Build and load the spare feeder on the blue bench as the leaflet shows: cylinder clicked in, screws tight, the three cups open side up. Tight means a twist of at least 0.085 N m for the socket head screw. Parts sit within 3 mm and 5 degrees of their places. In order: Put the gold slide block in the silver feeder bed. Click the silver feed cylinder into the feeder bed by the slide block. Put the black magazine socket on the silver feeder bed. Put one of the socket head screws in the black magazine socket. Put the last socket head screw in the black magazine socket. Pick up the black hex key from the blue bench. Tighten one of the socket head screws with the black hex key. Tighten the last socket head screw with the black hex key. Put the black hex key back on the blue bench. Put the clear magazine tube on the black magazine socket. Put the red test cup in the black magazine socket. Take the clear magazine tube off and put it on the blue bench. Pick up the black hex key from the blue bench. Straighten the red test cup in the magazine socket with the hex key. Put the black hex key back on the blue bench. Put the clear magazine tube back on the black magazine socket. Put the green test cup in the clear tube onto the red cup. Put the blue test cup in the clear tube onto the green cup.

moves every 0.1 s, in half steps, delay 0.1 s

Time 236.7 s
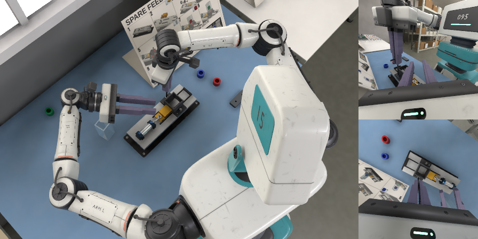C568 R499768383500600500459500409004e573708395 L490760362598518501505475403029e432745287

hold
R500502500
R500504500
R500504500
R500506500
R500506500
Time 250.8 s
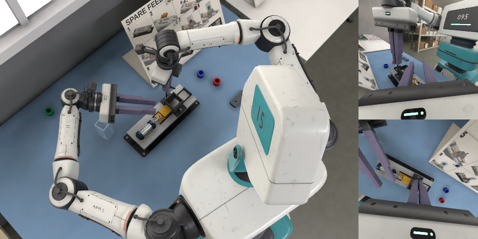C568 R499768383500600500541500591004e573701394 L490761362598518501505475403029e432745287

R500504500
R500506500
R500506500
R500506500
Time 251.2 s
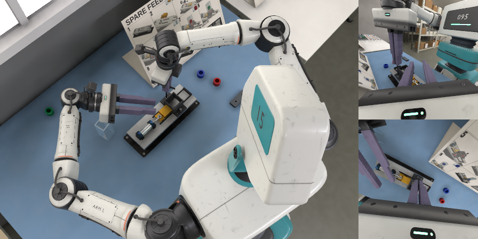C568 R499769383500600500541500591004e573702394 L490760362598518501505475403029e432745287

hold
hold
R500502500499536502500
R500500500499572502500
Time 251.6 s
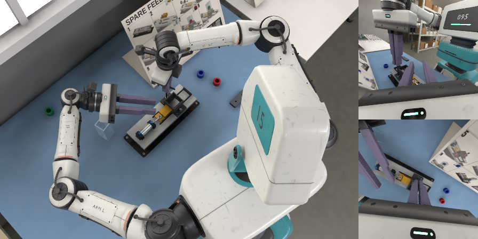C568 R499769383500600500544500590004e574702394 L490760362598518501505475403029e432745287

R500500500500584500500
R499500502500586500500
R500500500500586500500
R500500500500584500500
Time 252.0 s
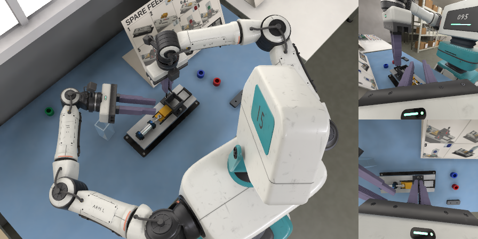C568 R499769383500600500589500545004e574700393 L490760362598518501505475403029e432745287

R500500500502578501500e498484495
R500500500501566498500
R499500502501538498500
R499500502500514500500
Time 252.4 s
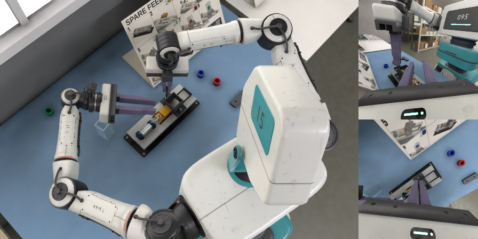C568 R499769383500600500600500494005e573698393 L490761362598518501505475403029e432745287

hold
hold
R500500500501482498500
R500500500501464498500
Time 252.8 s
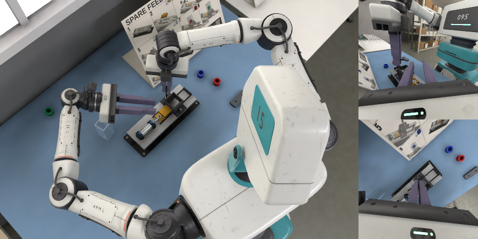C568 R499769383500600500600500494005e573698393 L490760362598518501505475403029e432745287

R500496500500474500500
R500492500
R500486500
R500482500500498500500
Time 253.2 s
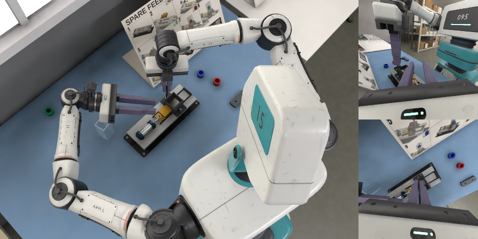C568 R499768383500600500600500509004e573698393 L490760362598518501505475403029e432745287

R500478500500490500500
R500472500500480500500
R501462498500472500500
R505458493500466500500
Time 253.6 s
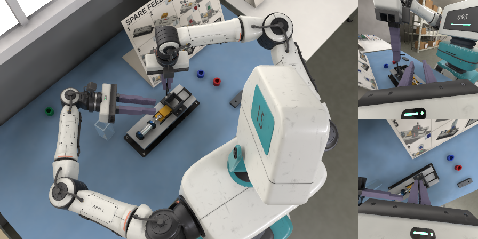C568 R499762383500600500598500520004e574695392 L490761362598518501505475403029e432745287

R517472483500464500500
R529490473500464500500
R535498468500464500500
R536500466500464500500
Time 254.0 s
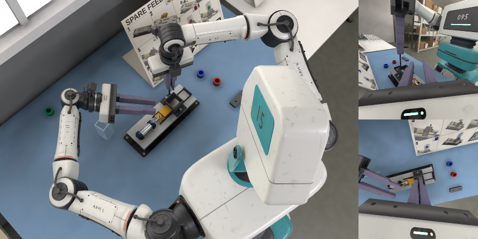C568 R504757379500600500589500546004e578694393 L490761362598518501505475403029e432745287

R537500465499464497500
R534502466499462497500
R524514475500462500500
R514524486500466500500
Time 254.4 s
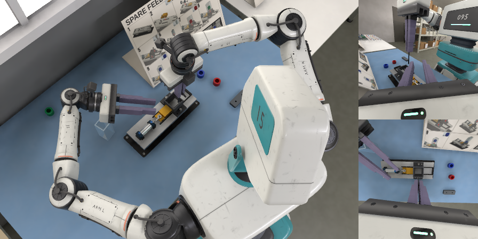C568 R511758371500600501572500570004e583695395 L490760362598518501505475403029e432745287

R507526494498472499500
R501522498498472499500
R499512502500448500500e499508502
R499504502500422500500e499506502
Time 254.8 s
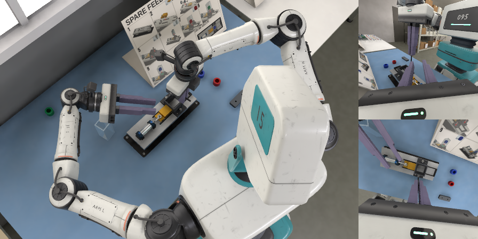C568 R512763370500600500551500586004e583698396 L490761362598518501505475403029e432745287

R500500500500410500500
R500500500500406500500
R500500500500406500500
R500500500500406500500
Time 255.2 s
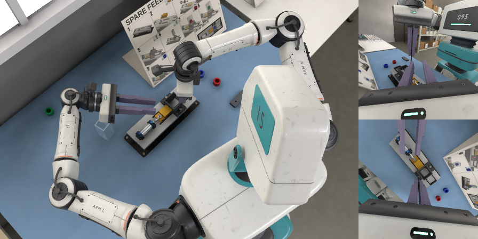C568 R512763370500600500484500599004e583701397 L490761362598518501505475403029e432745287

R499500502500406500500
R499500502500406500500
R500500500500404500500
R500500500500404500500
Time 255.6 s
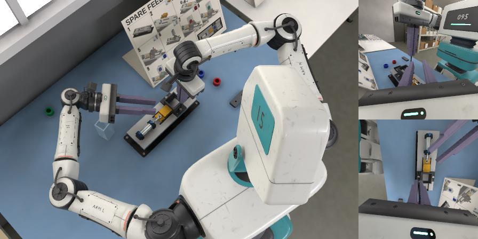C568 R512763370500600500423500563004e582705397 L490761362598518501505475403029e432745287

R500500500500406500500
R500500500500406500500e500502500
R500500500502406501500
R500500500502406501500
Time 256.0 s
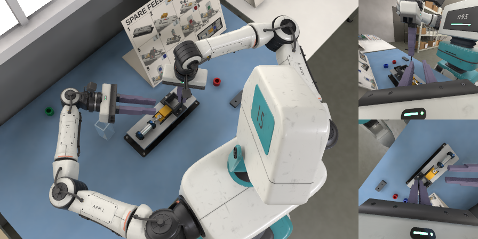C568 R512763370500600500400500495004e582706398 L490761362598518501505475403029e432746287

R500500500501406498500
R500502500501412498500
R498506499500446500500
R500510500500482500500
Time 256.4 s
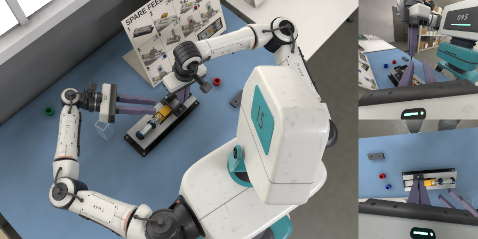C568 R512764370500600500424500435004e581709398 L490760362598518501505475403029e432745287

R500510500
R501506498500500500500
R501504498
R500502500
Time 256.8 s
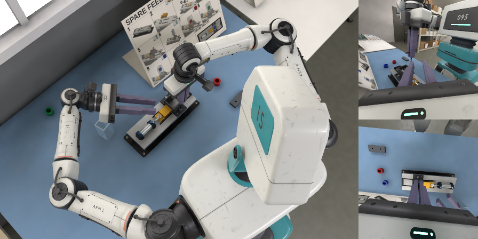C568 R512765370500600500427500432004e581710398 L490760362598518501505475403029e432745287

hold
hold
hold
R499504502
R499508504
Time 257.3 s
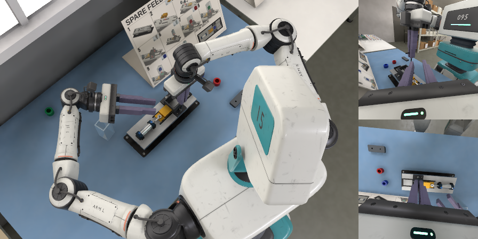C568 R512766370500600500427500432004e581710398 L490760362598518501505475403029e432745287

R499510504
R499508502
R500508500
R500508500
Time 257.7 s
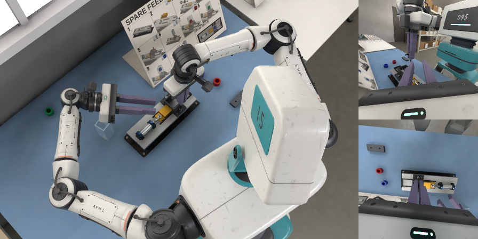C568 R512768371500600500427500432004e581711398 L490760362598518501505475403029e432745287

R500508500
hold
hold
R500502500500542500500
R500502500500586500500
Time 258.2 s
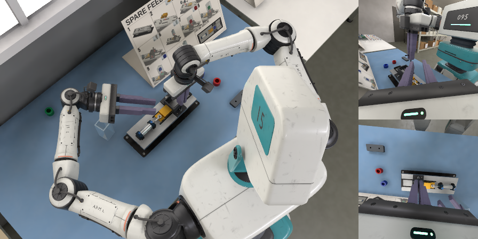C568 R512768371500600500418500442004e581711398 L490761362598518501505475403029e432745287

R500500500500602500500
R500500500500602500500
R500500500500602500500
R500500500499602502500e504486500
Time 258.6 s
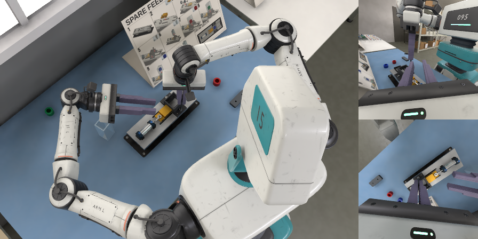C568 R512768371500600500401500517004e581709398 L490761362598518501505475403029e432746287

R500500500499602502500
R500500500500602500500
R500500500500600500500
R500500500500600500500
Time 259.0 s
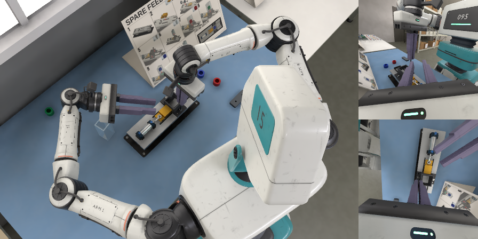C568 R512768371500600500442500581004e582707398 L490761362598518501505475403029e432745287

R500500500500602500500
R500500500500602500500
R500500500500602500500e501482496
R500500500500602500500
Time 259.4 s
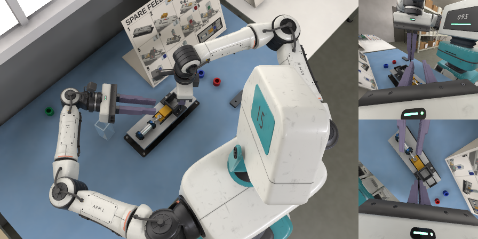C568 R512768371500600500517500599004e582704397 L490761362598518501505475403029e432745287

R500500500500602500500
R500500500500602500500
R500500500502602501500
R500500500502602501500
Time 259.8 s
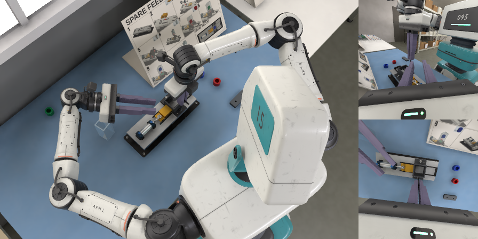C568 R512768371500600500582500558004e583701397 L490760362598518501505475403029e432745287

R500500500500602500500
R500500500500602500500e500482496
R500500500500602500500
R500500500500602500500
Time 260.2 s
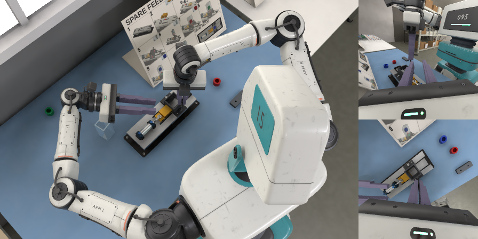C568 R512768371500600500599500483004e583698396 L490760362598518501505475403029e432745287

R499500502500602500500
R500500500500594500500
R500500500500558500500
R500500500500520500500
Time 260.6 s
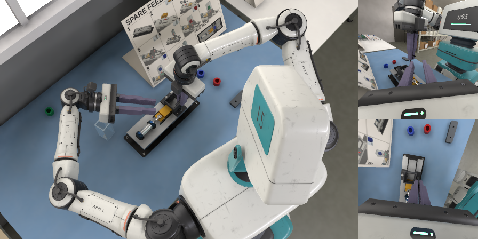C568 R512768371500600500569500427004e583695395 L490761362598518501505475403029e432745287

hold
hold
R500496500500498500500
R500492500500496500500
